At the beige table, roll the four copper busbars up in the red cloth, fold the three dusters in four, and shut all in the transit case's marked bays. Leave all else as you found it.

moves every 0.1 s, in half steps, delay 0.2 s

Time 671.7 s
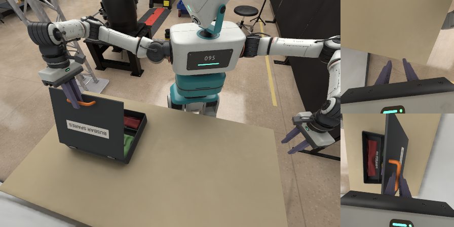C552 R401616350495598483473482405012e403576431 L623659322500600500489500599040e656582389

R514530555509500497500
R514532555511500498500
R514536552511500498500
R513538549511500498500
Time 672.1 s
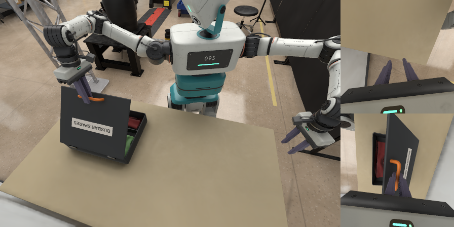C552 R404623363496599488473488405012e406574443 L623659322500600500489500599040e656582389

R513544546508500498500
R512544544507500497500
R511546541506500499500e508514532
R511550538506500499500e508516532
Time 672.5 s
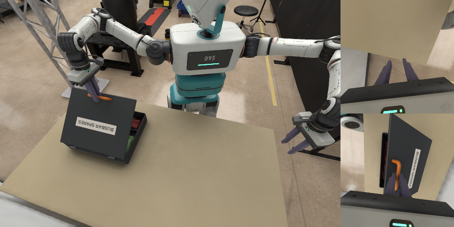C552 R407632374498600494473494404012e409574451 L623659322500600500489500599040e656582389

R510548535
R509546530504500498500
R509546527
R508546524503502499500
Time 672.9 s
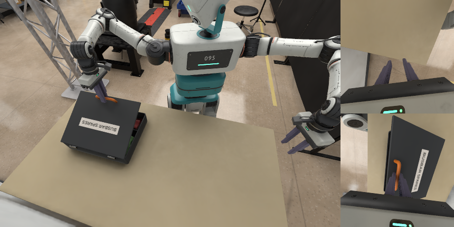C552 R409643382498600497473496404012e412577458 L623659322500600500489500599040e656582389

R507544522503502499500
R507542519
R506538516504500498500
R506534513
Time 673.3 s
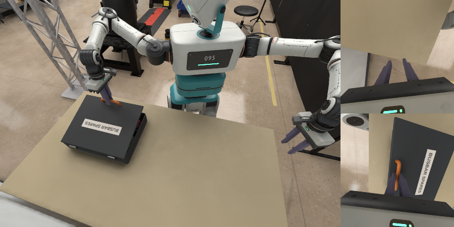C552 R411654387498600498473498404012e414577462 L623659322500600500489500599040e656582389

R505530510
R505524508
R503518507
R504514505
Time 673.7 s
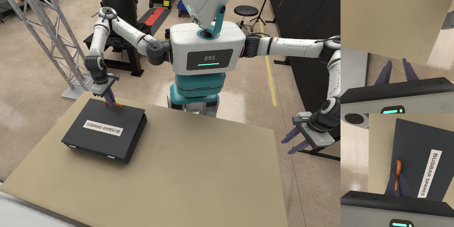C552 R411661389499600499473499404012e415578463 L623659322500600500489500599040e656582389

R502508504
hold
hold
hold
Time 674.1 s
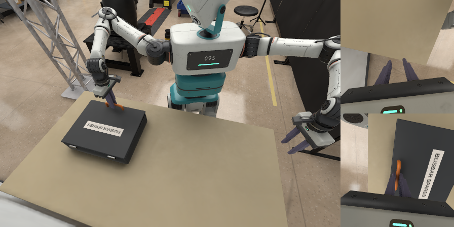C552 R411664390499600499473499404012e415578463 L623659322500600500489500599040e656582389

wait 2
R503500502
R503502502
R503504502
R503506502
R502508504e497508501
R502508504
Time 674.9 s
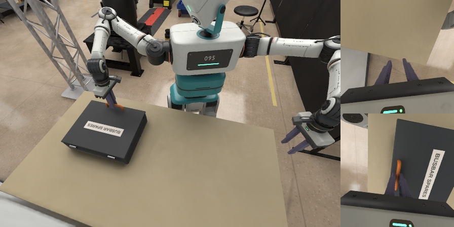C552 R411665390499600499473499404012e415578463 L623659322500600500489500599040e656582389

R503508502
R503506502
R503506502
R503508502
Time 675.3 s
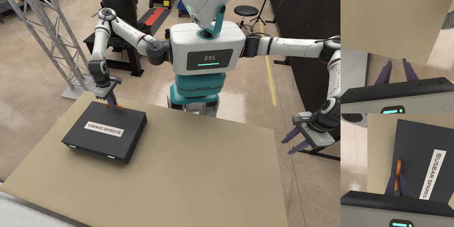C552 R412667390499600499473499404012e414579463 L623659322500600500489500599040e656582389

R500498500
R502498501
hold
hold
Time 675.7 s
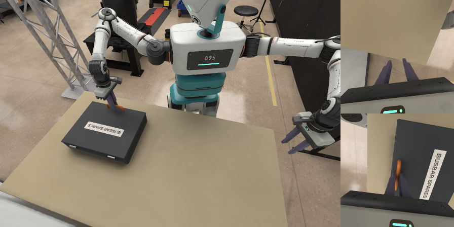C552 R412667390499600499474499404012e414579463 L623659322500600500489500599040e656582389

hold
hold
R502500501500502500522
hold
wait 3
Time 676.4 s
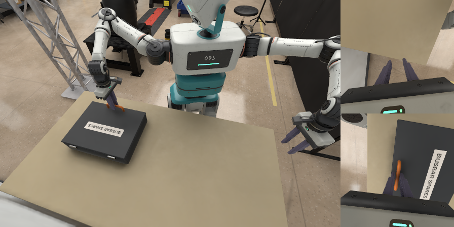C552 R412668391499600499473499404029e414579463 L623659322500600500489500599040e656582389

hold
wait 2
R500494500500500500503
R500486500500500500506
R502476501501500498500
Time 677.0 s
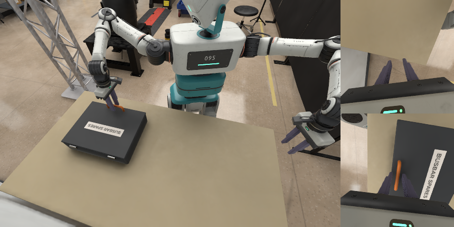C552 R412667390499600500473499404034e414579463 L623659322500600500489500599040e656582389

R502466501501500498513
R502456504
R506450506500500500507
R517446507
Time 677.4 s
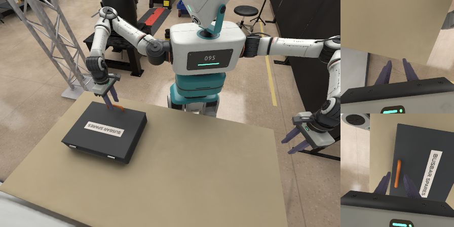C552 R412661391500600500473500404047e415578464 L623659322500600500489500599040e656582389

R528446509501500498506e505514518
R536452511e496538514
R539458509500500500504e495532508
R543462507e499510502
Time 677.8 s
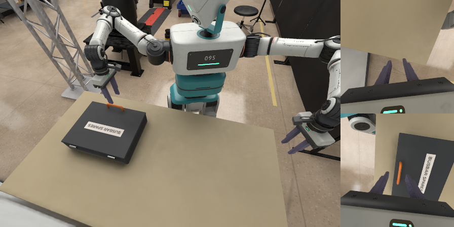C552 R416650392500600500473500404060e418578467 L623659322500600500489500599040e656582389

R546468506501500498504
R550474504
R551478502
R547484502
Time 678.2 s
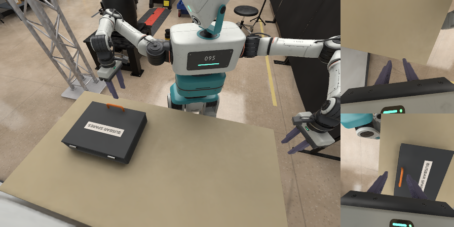C552 R426641394500600500473500404068e417581469 L623659322500600500489500599040e656582389

R539488499
R527494499
R517498499
R508498498
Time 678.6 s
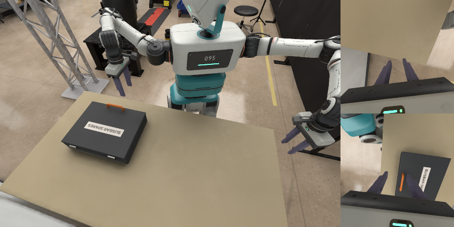C552 R436637394500600500473500404068e416579466 L623659322500600500489500599040e656582389

hold
hold
hold
hold
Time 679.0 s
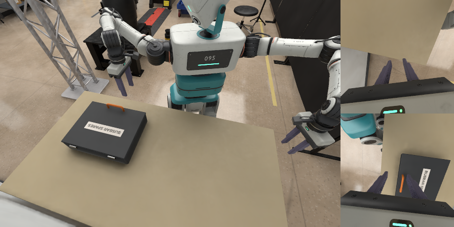C552 R438637394500600500473500404068e416579465 L623659322500600500489500599040e656582389

hold
hold
hold
hold
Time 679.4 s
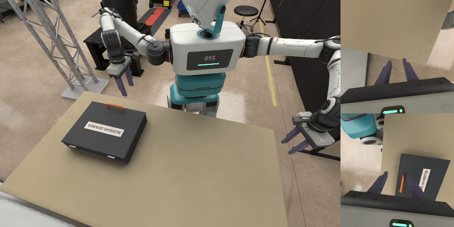C552 R438637394500600500473500404068e416579465 L623659322500600500489500599040e656582389

hold
hold
hold
hold
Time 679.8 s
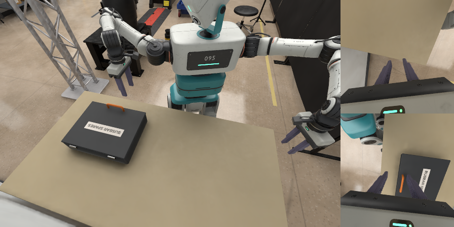C552 R438637394500600500473500404068e416579465 L623659322500600500489500599040e656582389

done
